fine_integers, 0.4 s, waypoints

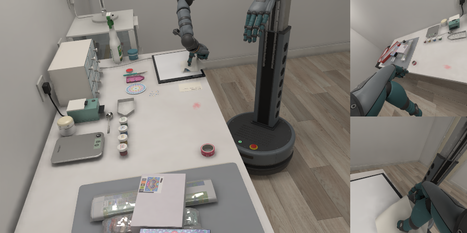R 275 -261 768, -17 -34 -93, -97 21 10, 53, tips 15 -2 123, 15 89 126, 6 44 74, -10 41 66, -21 39 59. L 478 150 1049, 0 0 -100, -100 0 0, 96, tips 15 12 123, 21 -106 124, 4 -106 125, -13 -107 122, -28 -104 102. Camera 1471 609 1459, -61 -54 -58, -61 78 -9
27540,-26101,76815,17663,-21426,2213,5325,1489,-195,12339,1503,8888,12556,629,4372,7400,-988,4078,6557,-2104,3939,5941,47812,14997,104887,22224,-22189,-29,9600,1508,1198,12309,2109,-10566,12423,399,-10620,12530,-1253,-10690,12154,-2814,-10437,10222

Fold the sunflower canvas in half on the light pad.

27833,-27030,76696,17921,-21664,1808,4795,1405,366,12410,1499,8863,12557,631,4373,7411,-1000,4074,6502,-2153,3950,5883,47811,15036,104881,22226,-22197,-48,9600,1508,1198,12309,2109,-10566,12423,399,-10620,12530,-1253,-10689,12154,-2814,-10437,10222
